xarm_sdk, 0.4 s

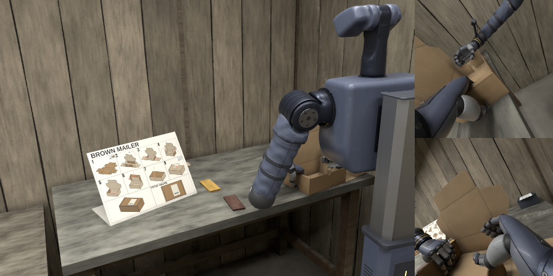R 513 -171 888, -4 97 -23, 93 12 35, 49, tips 15 14 124, 21 78 125, 4 79 125, -12 80 122, -25 80 109. L 441 23 822, 5 -19 -98, -26 95 -19, 4, tips 16 -41 123, 21 -60 124, 4 -61 123, -12 -61 121, -27 -65 109. Base. Camera -892 744 1522, 93 -22 -30, -24 -97 -4
right.set_servo_cartesian([513.5, -171.4, 888.4, 123.7, -65.1, 151.1])
right.set_gripper_position(437)
right.move_thumb(15.2, 14.2, 124.4)
right.move_index(20.7, 78.4, 125.1)
right.move_middle(4.2, 78.8, 125.1)
right.move_ring(-12.0, 79.6, 121.7)
right.move_little(-25.2, 80.3, 109.1)
left.set_servo_cartesian([440.9, 23.3, 822.1, -168.8, -0.3, -164.7])
left.set_gripper_position(40)
left.move_thumb(15.6, -41.3, 122.7)
left.move_index(20.5, -60.3, 124.1)
left.move_middle(3.9, -61.2, 123.3)
left.move_ring(-12.4, -61.1, 120.7)
left.move_little(-27.5, -64.9, 109.2)
base.move(0.0, 0.0, 0.0)

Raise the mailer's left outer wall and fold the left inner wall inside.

right.set_servo_cartesian([512.6, -170.8, 876.7, 125.3, -66.7, 149.8])
right.set_gripper_position(449)
right.move_thumb(11.5, 13.1, 123.8)
right.move_index(20.7, 77.8, 125.1)
right.move_middle(4.2, 79.5, 124.9)
right.move_ring(-17.0, 75.1, 120.5)
right.move_little(-22.2, 77.3, 108.1)
left.set_servo_cartesian([445.2, 21.5, 819.8, -160.2, -0.5, -163.9])
left.set_gripper_position(0)
left.move_thumb(18.9, -66.4, 110.0)
left.move_index(19.9, -50.2, 119.9)
left.move_middle(3.9, -60.6, 123.0)
left.move_ring(-12.3, -59.0, 120.1)
left.move_little(-27.4, -61.9, 109.1)
